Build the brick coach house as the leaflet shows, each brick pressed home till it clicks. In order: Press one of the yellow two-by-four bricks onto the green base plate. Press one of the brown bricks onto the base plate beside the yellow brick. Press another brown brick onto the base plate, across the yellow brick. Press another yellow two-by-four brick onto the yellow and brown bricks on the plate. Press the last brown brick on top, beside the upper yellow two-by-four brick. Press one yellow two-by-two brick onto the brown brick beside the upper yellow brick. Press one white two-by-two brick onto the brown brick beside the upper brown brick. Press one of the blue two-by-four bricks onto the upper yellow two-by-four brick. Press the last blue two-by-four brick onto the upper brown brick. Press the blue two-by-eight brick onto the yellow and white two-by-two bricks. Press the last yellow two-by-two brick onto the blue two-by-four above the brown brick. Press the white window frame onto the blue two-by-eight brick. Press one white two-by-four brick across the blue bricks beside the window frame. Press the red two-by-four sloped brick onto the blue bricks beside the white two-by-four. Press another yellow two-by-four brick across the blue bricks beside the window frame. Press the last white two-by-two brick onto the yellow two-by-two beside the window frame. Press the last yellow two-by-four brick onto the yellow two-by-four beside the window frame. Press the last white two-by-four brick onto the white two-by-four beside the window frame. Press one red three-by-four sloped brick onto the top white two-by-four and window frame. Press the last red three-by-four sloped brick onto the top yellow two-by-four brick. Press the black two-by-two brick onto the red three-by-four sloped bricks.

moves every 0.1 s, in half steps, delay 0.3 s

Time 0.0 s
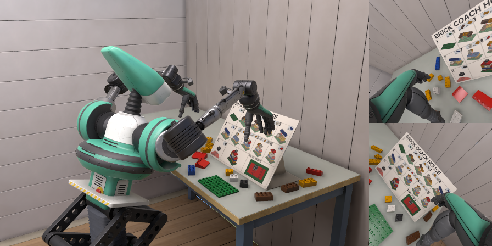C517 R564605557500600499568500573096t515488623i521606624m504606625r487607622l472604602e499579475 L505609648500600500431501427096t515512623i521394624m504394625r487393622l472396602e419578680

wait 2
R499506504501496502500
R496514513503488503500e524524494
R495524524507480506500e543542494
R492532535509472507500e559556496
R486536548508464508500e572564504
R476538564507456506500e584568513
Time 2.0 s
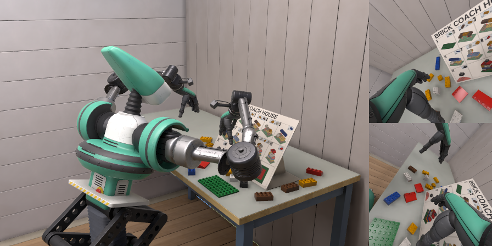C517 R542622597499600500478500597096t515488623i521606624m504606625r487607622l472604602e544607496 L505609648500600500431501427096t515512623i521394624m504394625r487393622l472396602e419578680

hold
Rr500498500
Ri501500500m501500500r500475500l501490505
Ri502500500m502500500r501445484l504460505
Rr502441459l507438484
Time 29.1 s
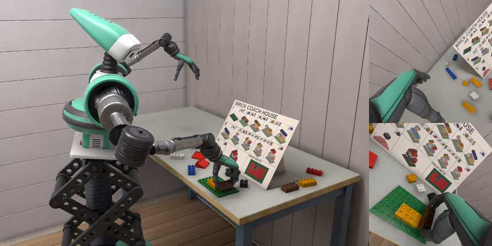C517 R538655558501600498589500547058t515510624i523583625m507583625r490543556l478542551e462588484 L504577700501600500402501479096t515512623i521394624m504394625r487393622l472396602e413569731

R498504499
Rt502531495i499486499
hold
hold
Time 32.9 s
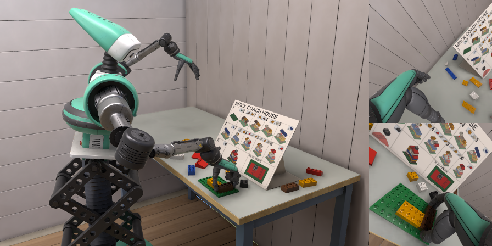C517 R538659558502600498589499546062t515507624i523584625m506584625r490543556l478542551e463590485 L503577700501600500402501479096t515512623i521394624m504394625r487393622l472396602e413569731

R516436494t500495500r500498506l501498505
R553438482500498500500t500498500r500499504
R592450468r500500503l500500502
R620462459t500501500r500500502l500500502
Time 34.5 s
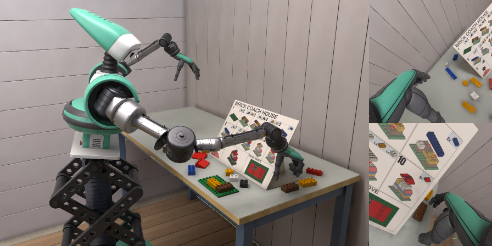C517 R597647555498600500592502540077t515501624i523593625m506593625r490540566l479539559e496600521 L504577701501600500402501479096t515512623i521394624m504394625r487393622l472396602e413569731

hold
hold
hold
hold
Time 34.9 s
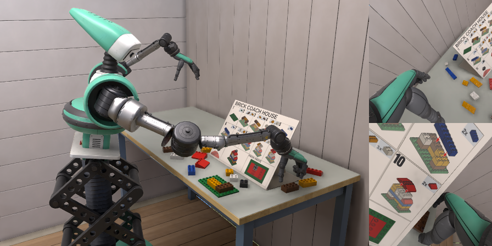C517 R602651559499600500591501541077t515501624i523593625m506593625r490540566l479539559e499600529 L504577700501600500402501479096t515512623i521394624m504394625r487393622l472396602e413569731

R500494485501510498500
R500490471501520498500
R490490456501528498500e482500453
R480496459500532500500
R485498487501534498500
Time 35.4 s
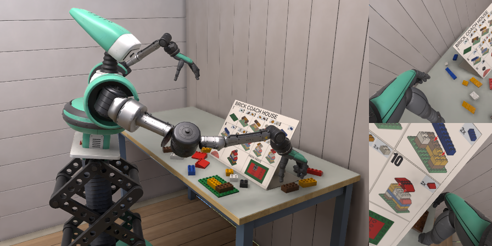C517 R602650557500600500593500538077t515501624i523593625m506593625r490540566l479539559e499600528 L504578701500600500402500479096t515512623i521394624m504394625r487393622l472396602e413569731

R497500526501532498500
R504504537500522500500
R505506526500512500500
R502506509500506500500 L500500500
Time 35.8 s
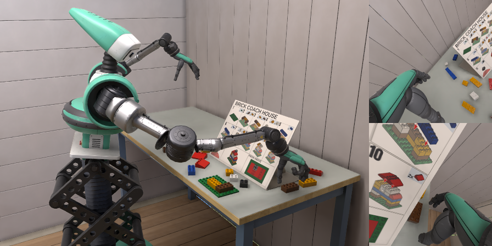C517 R600649552501600500599499516077t515501624i523593625m506593625r490540566l479539559e495600520 L503577700501600500402501479096t515512623i521394624m504394625r487393622l472396602e413569731

hold
hold
hold
hold
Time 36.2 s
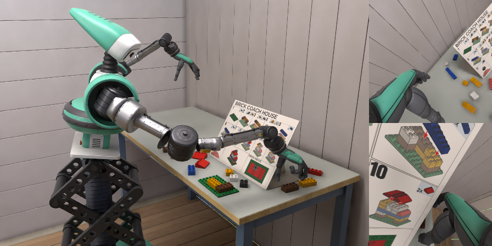C517 R600650557501600500600499508077t515501624i523593625m506593625r490540566l479539559e497601524 L504578701501600500402501479096t515512623i521394624m504394625r487393622l472396602e413569731

R504492487500498500500
R508484471500494500500
R517480449500488500500
R517486447500482500500
R511496482500472500500
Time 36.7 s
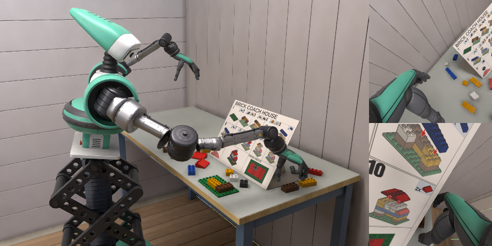C517 R601650555501600500600499509077t515501624i523593625m506593625r490540566l479539559e497601523 L504578701500600500402500479096t515512623i521394624m504394625r487393622l472396602e412569731

R501504534500464500500
R495508561498464499500
R495508555498472499500
R496508536500482500500
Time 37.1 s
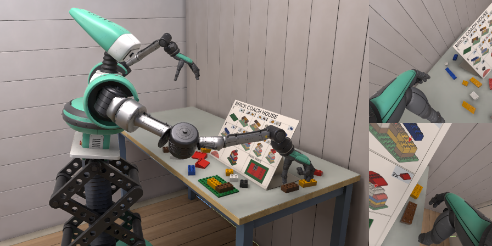C517 R603648551501600500596499527077t515501624i523593625m506593625r490540566l479539559e498599524 L504577700501600500402501479096t515512623i521394624m504394625r487393622l472396602e412569731

R499510518500490500500
R500506506
hold
hold
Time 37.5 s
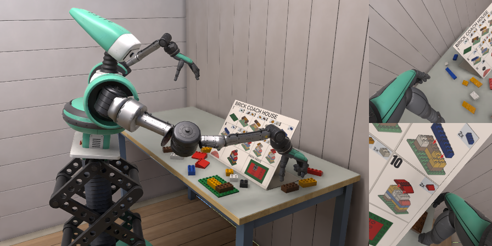C517 R602650559501600500591500541077t515501624i523593625m506593625r490540566l479539559e499599528 L504578701501600500402501479096t515512623i521394624m504394625r487393622l472396602e412569731

hold
hold
R493504496502512501500
R486508492502526501500
R480510488500534500500
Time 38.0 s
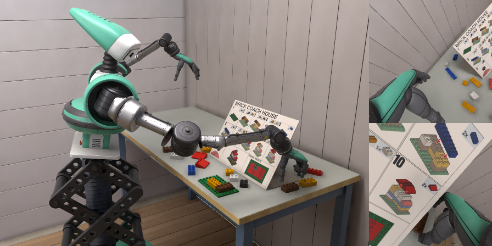C517 R603650559501600499591499541077t515501624i523593625m506593625r490540566l479539559e499599529 L504578700501600500402501479096t515512623i521394624m504394625r487393622l472396602e412569731

R480508490500536500500
R482508491502536501500
R484510491502534501500e490506483
R490526493500522500500e494506492
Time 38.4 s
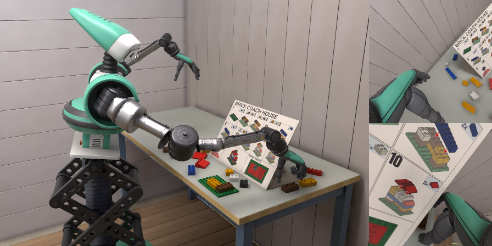C517 R600652558501600500597500525077t515501624i523593625m506593625r490540566l479539559e497602525 L504578700501600500402501479096t515512623i521394624m504394625r487393622l472396602e412569731

R494536498
R498534499
R500522500
R498520499i501499500
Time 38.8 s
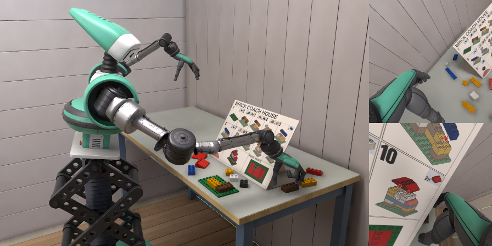C517 R597655556501600500600499506077t515501624i523593625m506593625r490540566l479539559e495603521 L503578700501600500402501479096t515512623i521394624m504394625r487393622l472396602e413569731

hold
hold
Ri501499501
hold
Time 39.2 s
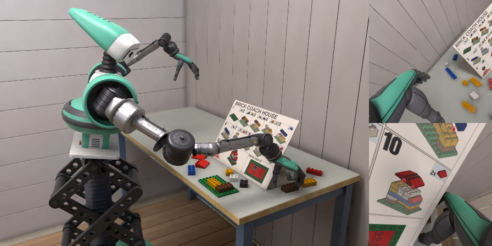C517 R597657556503600500600497506077t515501624i523593625m506593625r490540566l479539559e494605522 L503577701501600500402501479096t515512623i521394624m504394625r487393622l472396602e412569731

R502502501500500500500
hold
hold
hold
hold
